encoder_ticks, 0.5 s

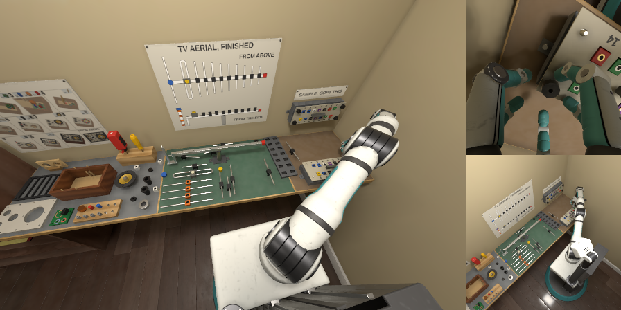R joints 59 60 50 0 70 -118, 431 -617 68, 0 0 -100, 51 86 0, 64, tips 0 -40 147, 37 -13 146, 24 32 146, -24 33 147, -38 -12 147. Torso joints 665. Base. Camera 17 166 758, 63 -14 -77, -23 -97 0
2720,2730,2622,2049,2839,704,64,0,-40,147,37,-13,146,24,32,146,-24,33,147,-38,-12,147,665,0,0,2048

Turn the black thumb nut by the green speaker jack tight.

2716,2729,2625,2048,2839,574,64,0,-40,146,38,-13,147,24,33,147,-24,33,147,-38,-12,147,665,0,0,2048
